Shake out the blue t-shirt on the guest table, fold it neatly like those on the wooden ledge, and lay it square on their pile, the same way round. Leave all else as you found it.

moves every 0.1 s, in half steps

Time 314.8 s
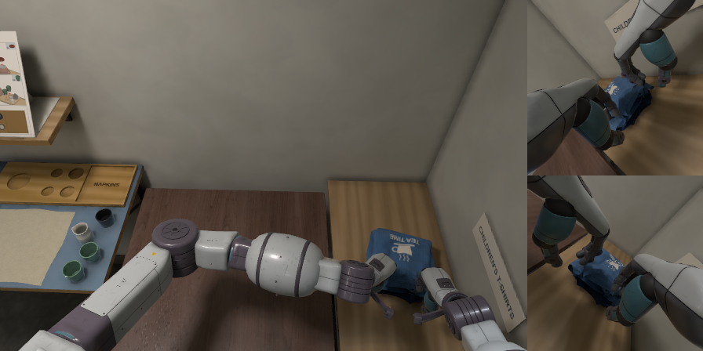C549 R604773368504599509508490599036t522530653i530586654m506586654e607694227 L572773379504599510434510425035t521470653i530415654m506414654e439725382

R496476502496500502500 L487476511496504502500
R494460505493498502500 L477460518493506502500
R492452504490498503500 L471452523492508504500
R494446508489498504500 L469446529489508504500e469466522
R495452506489500504500 L469452532489508504500e469466522
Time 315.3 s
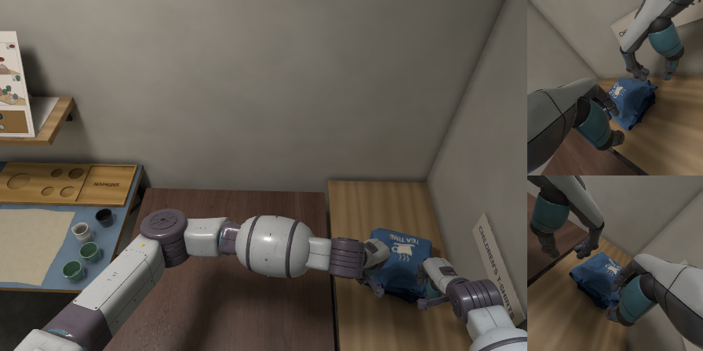C549 R603762369501600503507497600036t522530653i530586654m506586654e607691229 L565762384501600503430503429035t521470653i530415654m506414654e433720386

R497454508490500503500 L469458535491510506500
R497458508492500501500 L469464535494510505500
R498456509492500501500 L469462539495508504500
R498460506492502501500 L468466541496508502500
R498460509493502500500 L467466545498510503500
